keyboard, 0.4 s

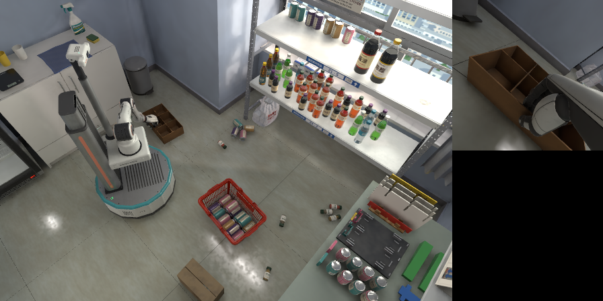R -734 2243 1940, 0 100 -1, 67 0 74, 6, tips 22 48 176, 31 77 178, 10 74 177, -14 61 79, -32 60 72. Base. Camera 2333, 0 81 59, 100 -1 0

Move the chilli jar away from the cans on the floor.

> r7 s1 z50 thumb 0 -22 1 index 2 23 1 middle -2 28 1 ring 0 -5 8 little 1 -2 7
